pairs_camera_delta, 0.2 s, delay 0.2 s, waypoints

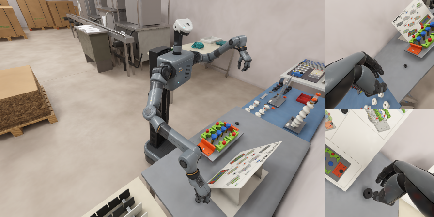R 193 441 781, -2 80 60, 63 47 -61, 23, tips 17 27 123, 25 67 125, 6 66 124, -13 40 67. L 651 -330 1256, -2 80 61, -44 -55 71, 22, tips 17 -27 124, 25 -66 125, 6 -66 124, -13 -40 67. Base. Camera 898, 2 -79 -61

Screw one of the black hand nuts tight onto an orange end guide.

R: position x=+0 y=+15 z=+11 rotation rx=-0.1 ry=+0.0 rz=+0.2 grip=+1 thumb thumb_x=+0 thumb_y=+0 thumb_z=+0 index index_x=+0 index_y=+0 index_z=+0 ring ring_x=+0 ring_y=+0 ring_z=+0 | L: position x=+0 y=+0 z=+0 rotation rx=-0.2 ry=-0.2 rz=+0.3 grip=+1 thumb thumb_x=+0 thumb_y=+0 thumb_z=+0 index index_x=+0 index_y=+0 index_z=+0 middle middle_x=+0 middle_y=+0 middle_z=+0 ring ring_x=+0 ring_y=+0 ring_z=+0 | base forward=+0 left=+0 turn_left=+0.1
